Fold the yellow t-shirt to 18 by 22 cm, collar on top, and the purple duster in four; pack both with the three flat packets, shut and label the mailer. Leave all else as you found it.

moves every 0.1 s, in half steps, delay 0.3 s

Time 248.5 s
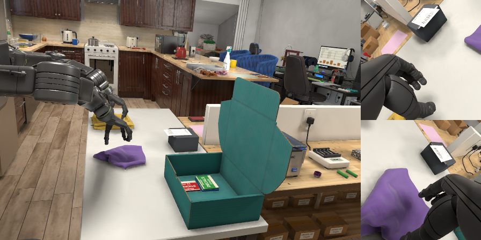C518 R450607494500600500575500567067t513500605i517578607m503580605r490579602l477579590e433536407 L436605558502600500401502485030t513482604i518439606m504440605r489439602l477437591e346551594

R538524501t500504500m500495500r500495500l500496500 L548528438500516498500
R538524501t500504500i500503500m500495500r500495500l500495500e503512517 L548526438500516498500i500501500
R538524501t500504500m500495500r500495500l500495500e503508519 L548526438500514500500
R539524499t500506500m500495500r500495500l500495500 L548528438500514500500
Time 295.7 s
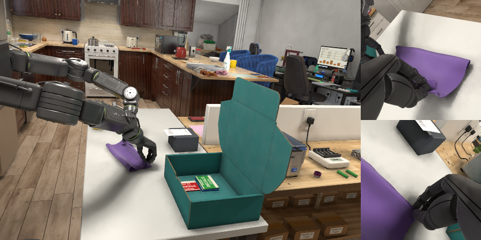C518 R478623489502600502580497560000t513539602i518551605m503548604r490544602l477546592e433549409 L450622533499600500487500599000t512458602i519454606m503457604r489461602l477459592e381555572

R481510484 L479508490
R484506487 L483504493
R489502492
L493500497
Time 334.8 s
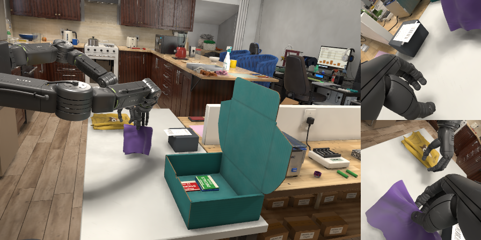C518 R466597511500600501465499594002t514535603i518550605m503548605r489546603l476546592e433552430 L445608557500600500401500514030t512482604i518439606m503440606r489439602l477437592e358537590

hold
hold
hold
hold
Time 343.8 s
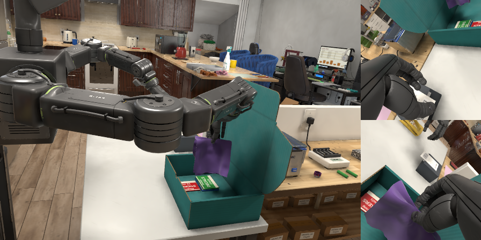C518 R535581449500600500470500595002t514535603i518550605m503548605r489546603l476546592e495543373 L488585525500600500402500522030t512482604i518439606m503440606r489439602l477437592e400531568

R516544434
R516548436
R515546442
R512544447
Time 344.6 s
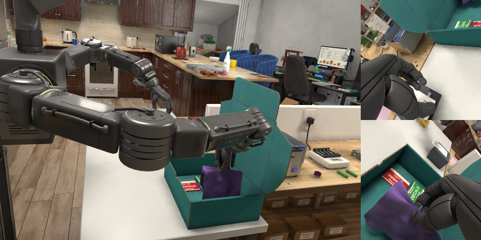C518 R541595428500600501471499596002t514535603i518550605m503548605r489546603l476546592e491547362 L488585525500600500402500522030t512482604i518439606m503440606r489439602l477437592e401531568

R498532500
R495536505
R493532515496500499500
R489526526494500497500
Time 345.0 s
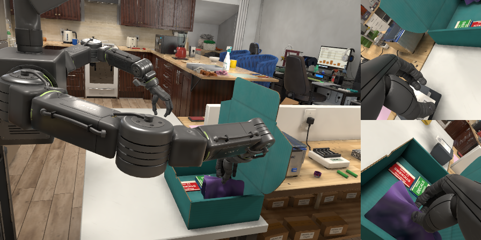C518 R542601424500600500471500596002t514535603i518550605m503548605r489546603l476546592e490550362 L488585525500600500402500522030t512482604i518439606m503440606r489439602l477437592e401531568

R484522540491500496500
R483518548491500496500e511496529
R482518552489500496500
R483520550487500495500
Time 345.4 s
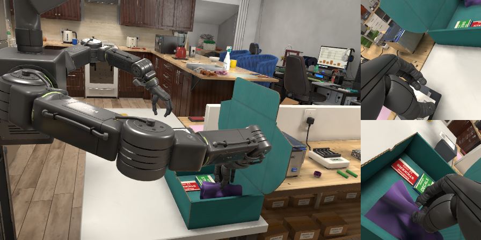C518 R541606426500600498471502596002t514535603i518550605m503548605r489546603l476546592e491552363 L488585525500600500402500522030t512482604i518439606m503440606r489439602l477437592e401531568

R483524546483500495500
R484526544481500494500
R484526542479500492500
R484528542479500492500l500499500
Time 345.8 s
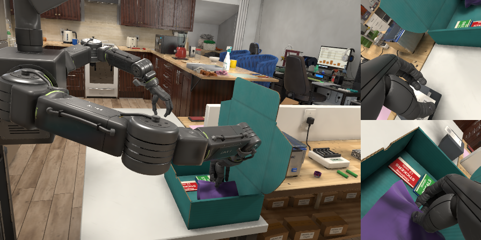C518 R539609434502600492471508595002t514535603i518549605m503548605r489546603l476546592e493551368 L488585525500600500402500522030t512482604i518439606m503440606r489439602l477437592e401531568

R486530540479500492500
R486532540477500492500
R487534538475500491500
R485534538473500491500
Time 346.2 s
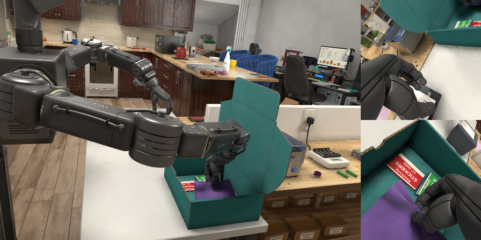C518 R537614441506598480471520594002t514535603i518549605m503548605r489546603l476546592e495551375 L488585525500600500402500522030t512482604i518439606m503440606r489439602l477437592e401531568

R487532534475500491500t501516493e507498569
R488528530477500492500
R492524523483500493500i499489496r500498500
R493518515487500495500
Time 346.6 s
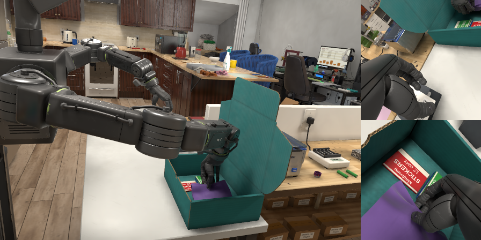C518 R535620447510594467472534590002t514535603i518549605m503548605r489546603l476545592e496552384 L488585525500600500402500522030t512482604i518439606m503440606r489439602l477437592e401531568

hold
R495504503
Ri498489496
hold
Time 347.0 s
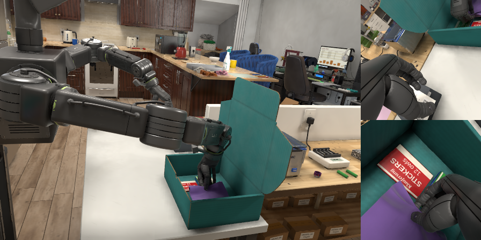C518 R534624451513589457474545585002t514534603i519549605m503548605r489545603l476545592e497551392 L488585525500600500402500522030t512482604i518439606m503440606r489439602l477437592e401531568

hold
Ri500488496
hold
hold
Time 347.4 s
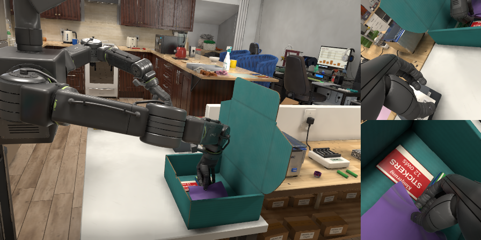C518 R534624452514588455474547585001t513534603i517549605m503547604r489544603l476545592e497551394 L488585525500600500402500522030t512482604i518439606m503440606r489439602l477437592e401531568

Rt501518493m500496499r500499499
Rl500499500
Rt501518492
Rt501519492i498488495r501498500
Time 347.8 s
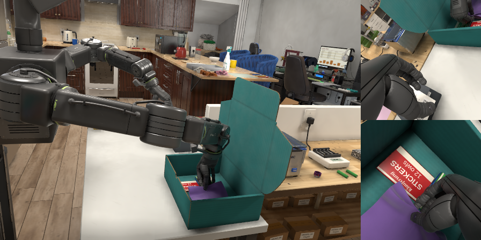C518 R533624452514589456474547585001t514533604i519548605m503546605r489544602l476545592e497551394 L488585525500600500402500522030t512482604i518439606m503440606r489439602l477437592e401531568

Rt501518492
R498498498t500512495i499492497m501498499r500501500l500502500
R498494498t500500499i500499499m500503500r500506500l500505500
R498492500t499493501i501504500m500506501r500507500l500510500
R498490502i500503500r500507500l500505500
R497490504t499489501i500507500m500508500r500509500l500506500
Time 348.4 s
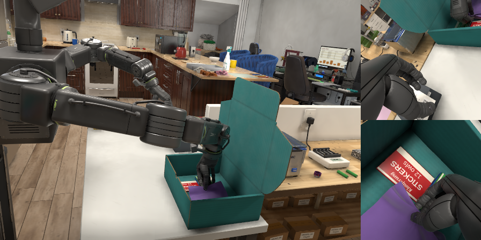C518 R533624452514588455474547585002t513533604i517549605m503547605r489545602l476546592e497551394 L488585525500600500402500522030t512482604i518439606m503440606r489439602l477437592e401531568

R495490505t500495500i500503500m500504500r500505500l501504500
R495492507t500493500i500506500m500506500r500507500l500508500
R494488509t500498500i500502500m500502500r500503500l501505500
R496482509t500495500i500506500m500505500r500506500l500507500
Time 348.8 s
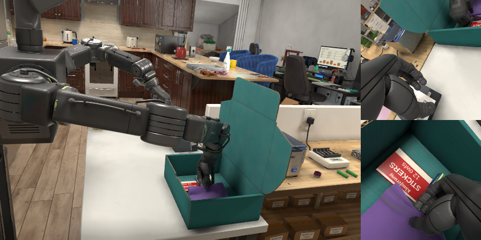C518 R533623452514588455474547585016t512525605i517553605m503554605r489553602l476553592e497551394 L488585525500600500402500522030t512482604i518439606m503440606r489439602l477437592e401531568

R496478509i500504500
R497482506
hold
hold
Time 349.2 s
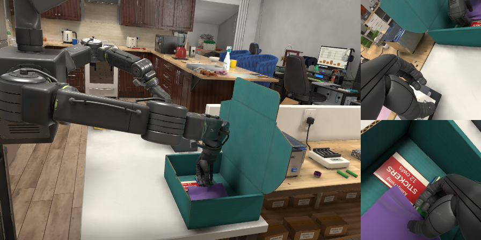C518 R533621454514588455474547585026t512520605i518558605m503559605r489559602l477561592e497550395 L488585525500600500402500522030t512482604i518439606m503440606r489439602l477437592e401531568

hold
R498478498506502501500
R496456497514502503500
R497432495523506506500
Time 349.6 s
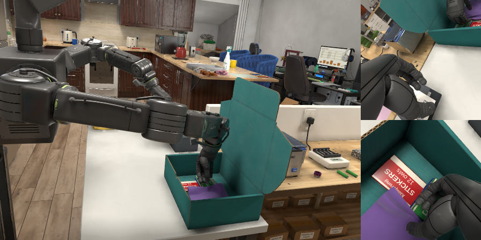C518 R533619455514588455474547585030t512518604i518561605m503561605r489561602l477563592e497549395 L488585525500600500402500522030t512482604i518439606m503440606r489439602l477437592e401531568

R495422493531508508500e500472445
R492424490531518508500e496474436
R488434486526528505500
R486446479522536502500
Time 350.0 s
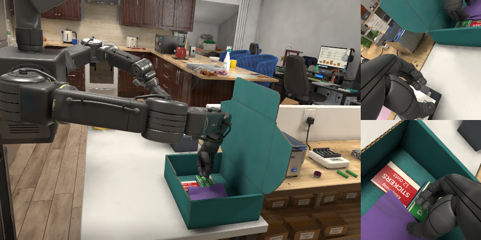C518 R532610455510593465475537590030t512518604i518561605m503561605r489561602l477563592e497546389 L488585525500600500402500522030t512482604i518439606m503440606r489439602l477437592e401531568

R480454474520540502500
R478462467520540502500
R474468465520540502500
R471474462518540501500
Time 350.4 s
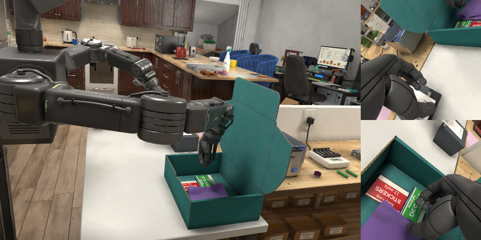C518 R531602453505597476488525596030t512518604i518561605m503561605r489561602l477563592e496543380 L488585525500600500402500522030t512482604i518439606m503440606r489439602l477437592e400531568

R469478462518540501500
R469482462516540499500
R468484463513542498500e471482440
R468488465509542498500
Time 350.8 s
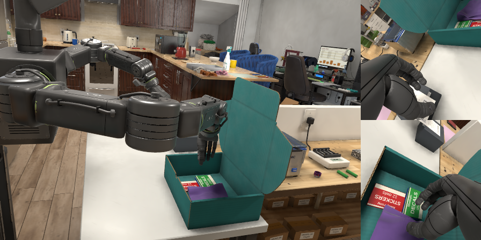C518 R526597448500599486511514598030t512518604i518561605m503561605r489561602l477563592e493541367 L488585525500600500402500522030t512482604i518439606m503440606r489439602l477437592e401531568

R468488465507544497500
R466490465507544497500
R464492463507544497500
R463492460507544497500
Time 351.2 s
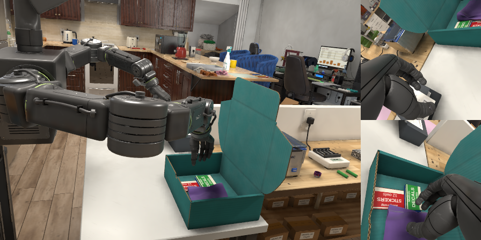C518 R522595442499600493534507594030t512518604i518561605m503561605r489561602l477563592e488538356 L488585525500600500402500522030t512482604i518439606m503440606r489439602l477437592e401531568

R463492460507542497500
R464494463506540499500
R467496467504536499500
R472498474504530499500
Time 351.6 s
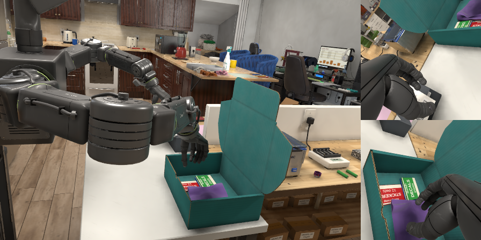C518 R516593436499600497556503582030t512518604i518561605m503561605r489561602l477563592e483538348 L488585525500600500402500522030t512482604i518439606m503440606r489439602l477437592e401531568

R479498480502522498500
R486498487
R493498493500506500500
hold
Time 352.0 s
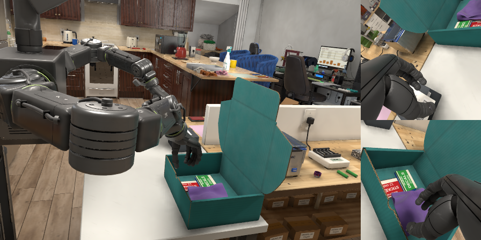C518 R511593431500600500572500569030t512518604i518561605m503561605r489561602l477563592e477539341 L488585525500600500402500522030t512482604i518439606m503440606r489439602l477437592e401531568

hold
hold
B499501500
B497506500
B495512500
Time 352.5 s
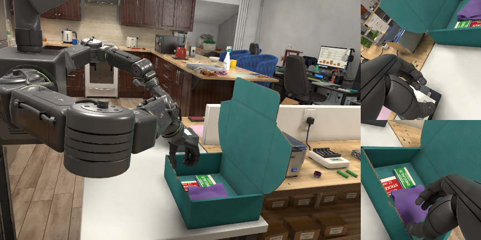C518 R510593430500600500574500567030t512518604i518561605m503561605r489561602l477563592e477539341 L488585525500600500402500522030t512482604i518439606m503440606r489439602l477437592e401531568

B492518500
B489524500
B487530499
B485535499
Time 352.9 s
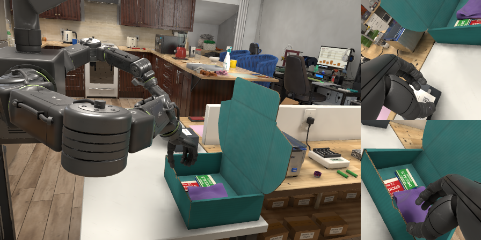C518 R508593432500600500574500567030t512518604i518561605m503561605r489561602l477563592e475539343 L485585527500600500402500522030t512482604i518439606m503440606r489439602l477437592e399531570

B482540500
B479545500
R495498503 B478550499
B476553499
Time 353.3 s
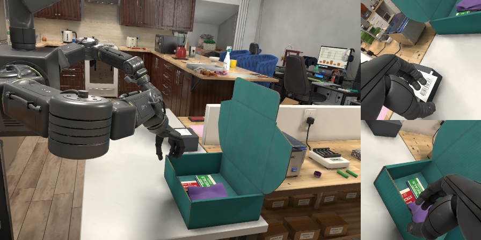C518 R496593446500600500574500567030t512518604i518561605m503561605r489561602l477563592e462539357 L474585541500600500402500522030t512482604i518439606m503440606r489439602l477437592e386531584

B475556499
B473559499
B472562499
B472564500
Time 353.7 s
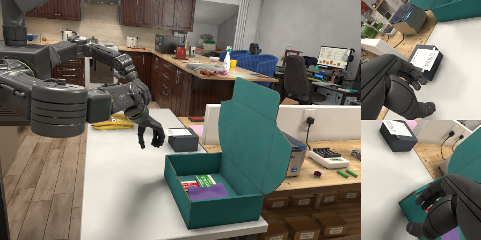C518 R479593465500600500575500567030t512518604i518561605m503561605r489561602l477563592e445539376 L457585560500600500402500522030t512482604i518439606m503440606r489439602l477437592e370531603

B472565500
B471565499
B471565499
B471564499
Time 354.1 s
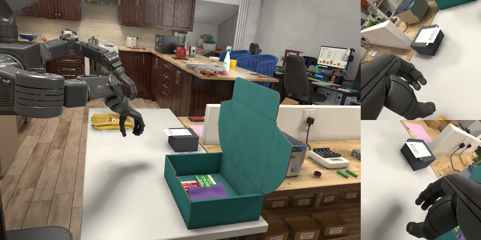C518 R461593485500600500575500567030t512518604i518561605m503561605r489561602l477563592e430539393 L439585580500600500403500522030t512482604i518439606m503440606r489439602l477437592e355531621

B472562499
B473561499
B474559500
B475556500
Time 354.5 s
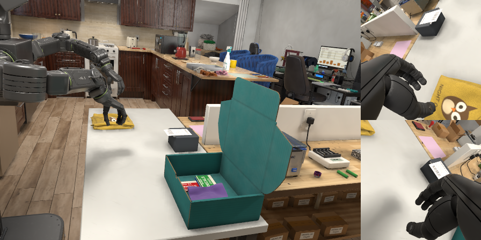C518 R440593508500600500575500566030t512518604i518561605m503561605r489561602l477563592e409539416 L418585603500600500403500523030t512482604i518439606m503440606r489439602l477437592e334531644

B476552499
B478548499
B480544499
B483539500
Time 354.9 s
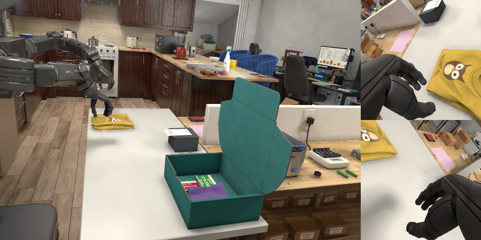C518 R419593532500600500575500566030t512518604i518561605m503561605r489561602l477563592e386539442 L398585627500600500403500523030t512482604i518439606m503440606r489439602l477437592e312531670

B485534500
B487528500
B490522499
B493516500
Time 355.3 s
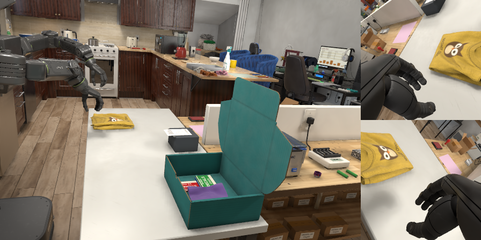C518 R408592545500600500575500566030t512518604i518561605m503561605r489561602l477563592e375539454 L387585640500600500403500523030t512482604i518439606m503440606r489439602l477437592e302531682

B495511500
hold
hold
hold
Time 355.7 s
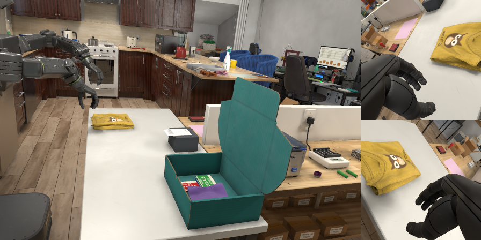C518 R401593552500600500575500566030t512518604i518561605m503561605r489561602l477563592e368539462 L380585647500600500403500523030t512482604i518439606m503440606r489439602l477437592e294531690

hold
hold
hold
hold
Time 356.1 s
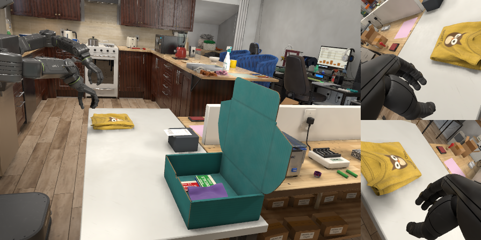C518 R401593552500600500575500566030t512518604i518561605m503561605r489561602l477563592e367539463 L380585647500600500403500523030t512482604i518439606m503440606r489439602l477437592e293531691

R499504504500498498500
R498510512499492494500e509516508
R496518524498486487500e515528515
R491526537497480483500e520544522 Le502504500
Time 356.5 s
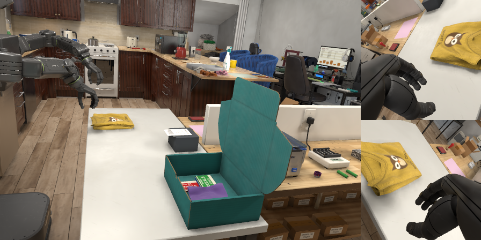C518 R401593552500600500575500566030t512518604i518561605m503561605r489561602l477563592e367539463 L380585647500600500403500523030t512482604i518439606m503440606r489439602l477437592e293531691

R489534549498476477500e521560526
R485538560501474474500e521576530
R481540568506474471500e515594537
R478538573512476468500e506606536
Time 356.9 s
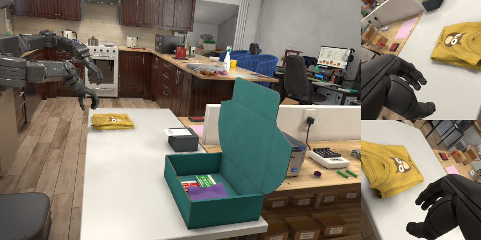C518 R401596556507600499569496572030t512518604i518561605m503561605r489561602l477563592e369543465 L380585647500600500403500523030t512482604i518439606m503440606r489439602l477437592e293531691

R475534571516480466500e491620535
R476528565518486467500e476628532
R478522553520494467500e460630529
R483516537520502469500e447624523
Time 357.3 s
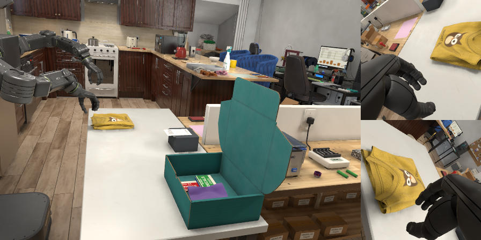C518 R398603569525597506555481581030t512518604i518561605m503561605r489561602l477563592e371561472 L380585647500600500403500523030t512482604i518439606m503440606r489439602l477437592e293532692

R488514520517510473500e437614519
R495512505515514476500e434598514
R499512494512516482500e435582510
R500510488509516485500e444564506
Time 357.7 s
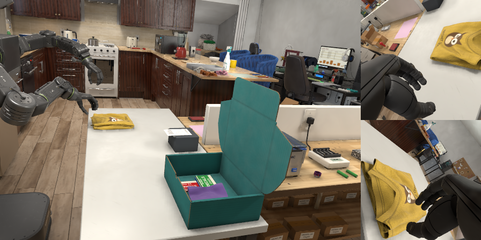C518 R396606577539591515549465580030t512518604i518561605m503561605r489561602l477563592e367577476 L380585647500600500403500523030t512482604i518439606m503440606r489439602l477437592e293532692

R500508488506514489500e457544504
R500504490e473526503
R499500494501504496500
hold
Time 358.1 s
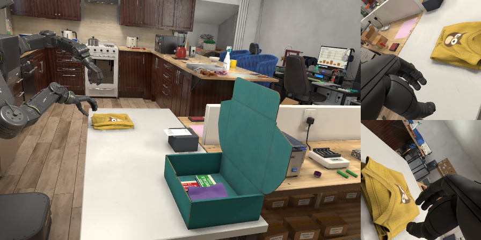C518 R396607576550585517551456573030t512518604i518561605m503561605r489561602l477563592e357591477 L380585647500600500403500523030t512482604i518439606m503440606r489439602l477437592e293532692

hold
hold
L498500498
L499504496502502500500
L502512488506506499500
